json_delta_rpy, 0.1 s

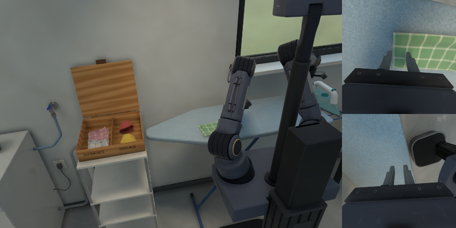R 375 -365 1042, 0 9 -100, -97 24 2, 22. L 460 -45 918, 0 2 -100, -7 100 2, 36. Base. Camera -673 525 1745, 84 -13 -53, -19 -98 -7

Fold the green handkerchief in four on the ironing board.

{"left": {"position": {"x": 0.9, "y": -1.1, "z": -3.2}, "rotation": {"roll": -0.1, "pitch": 0.1, "yaw": 0.2}}}
